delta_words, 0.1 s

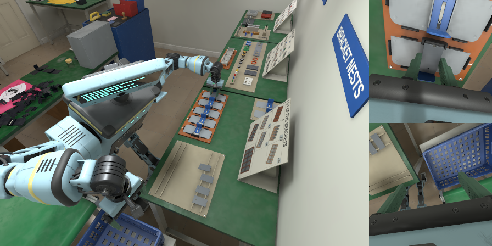R -187 613 216, 0 100 -1, -53 0 -85, 110. L 192 886 1116, 0 100 0, -92 0 39, 36. Base. Camera 923, -2 73 68, 100 3 0

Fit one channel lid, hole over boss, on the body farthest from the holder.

R right 0 L down 5 away 2 tipright 1 close 4 B500500500
